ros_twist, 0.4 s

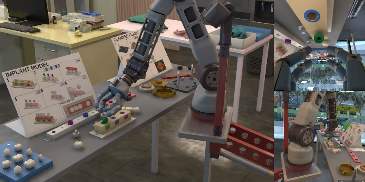R 696 317 105, 37 72 -58, -89 46 1, 32, tips 18 -24 147, 18 24 147, -18 25 147, -18 -25 147. Base. Camera 82 1785 826, 28 -88 -37, -95 -30 0

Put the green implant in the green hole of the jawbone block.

twist: {linear: {x: -0.002, y: -0.006, z: -0.046}, angular: {x: 0.00, y: 0.00, z: 0.00}}
gripper: {position: 0.032}
thumb: {thumb_x: 0.000, thumb_y: 0.000, thumb_z: 0.000}
index: {index_x: 0.000, index_y: 0.000, index_z: 0.000}
middle: {middle_x: 0.000, middle_y: 0.000, middle_z: 0.000}
ring: {ring_x: 0.000, ring_y: 0.000, ring_z: 0.000}
cmd_vel: {linear: {x: 0.000, y: 0.000}, angular: {z: 0.000}}
